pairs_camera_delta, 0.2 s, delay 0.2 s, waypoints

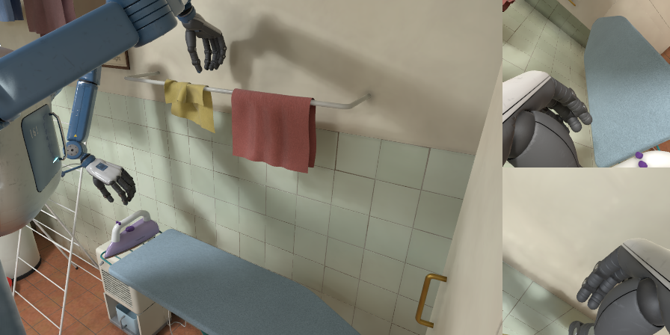R -182 -389 1297, 5 90 44, 55 -39 74, 30, tips 21 41 176, 30 92 178, 6 93 178, -18 93 173, -39 96 155. L -593 142 1507, 22 82 53, -91 -3 42, 70, tips 21 -21 177, 30 -112 178, 6 -112 178, -18 -113 172, -39 -116 155. Camera 1842, 0 -92 -39

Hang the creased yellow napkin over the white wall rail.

R: position x=-25 y=-35 z=-84 rotation rx=+2.5 ry=+0.5 rz=-1.3 grip=+1 thumb thumb_x=+0 thumb_y=+0 thumb_z=+0 index index_x=+0 index_y=+0 index_z=+0 middle middle_x=+0 middle_y=+0 middle_z=+0 ring ring_x=+0 ring_y=-1 ring_z=+0 little little_x=+0 little_y=+0 little_z=+0 | L: position x=+0 y=+0 z=-1 grip=+1 thumb thumb_x=+0 thumb_y=+0 thumb_z=+0 index index_x=+0 index_y=+0 index_z=+0 middle middle_x=+0 middle_y=+0 middle_z=+0 little little_x=+0 little_y=+0 little_z=+0
